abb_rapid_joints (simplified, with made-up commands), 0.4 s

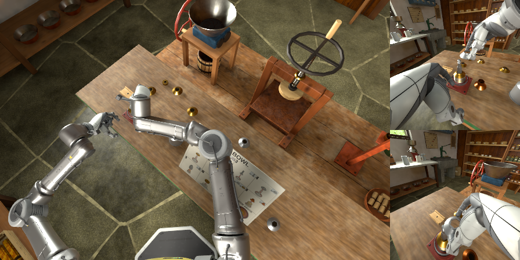R joints 98 22 -94 72 60 -52 120, 823 127 176, 17 47 -86, 93 -37 -2, 31, tips 14 18 125, 16 82 124, 7 49 68, -11 46 60. L joints 44 55 -31 111 60 -65 62, 699 214 131, 0 -50 -86, -100 0 0, 42, tips 12 -11 131, 16 -91 132, 7 -47 80, -11 -43 71. Torso joints 624. Base. Camera 198 -123 1155, 41 -3 -91, -7 -100 0
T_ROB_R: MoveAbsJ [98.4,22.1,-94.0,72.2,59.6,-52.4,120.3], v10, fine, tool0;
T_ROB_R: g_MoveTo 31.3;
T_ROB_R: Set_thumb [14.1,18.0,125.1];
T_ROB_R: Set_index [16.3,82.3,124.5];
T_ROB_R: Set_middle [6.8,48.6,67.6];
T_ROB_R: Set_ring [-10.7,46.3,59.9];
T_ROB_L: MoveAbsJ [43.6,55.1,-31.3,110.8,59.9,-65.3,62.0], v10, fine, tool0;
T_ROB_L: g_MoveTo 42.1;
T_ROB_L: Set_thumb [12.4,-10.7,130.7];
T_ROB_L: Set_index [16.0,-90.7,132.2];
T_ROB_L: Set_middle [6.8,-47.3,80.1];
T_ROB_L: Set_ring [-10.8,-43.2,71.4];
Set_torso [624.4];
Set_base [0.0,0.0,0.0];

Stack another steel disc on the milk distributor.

T_ROB_R: MoveAbsJ [97.8,17.6,-93.8,65.8,60.7,-51.8,118.1], v80, fine, tool0;
T_ROB_R: g_MoveTo 16.1;
T_ROB_R: Set_thumb [16.9,46.5,116.7];
T_ROB_R: Set_index [20.4,56.7,115.0];
T_ROB_R: Set_middle [6.8,47.9,68.3];
T_ROB_R: Set_ring [-10.7,46.1,60.1];
T_ROB_L: g_MoveTo 42.2;
T_ROB_L: Set_index [16.1,-90.5,132.1];
T_ROB_L: Set_middle [6.8,-47.3,80.2];
T_ROB_L: Set_ring [-10.8,-43.2,71.5];
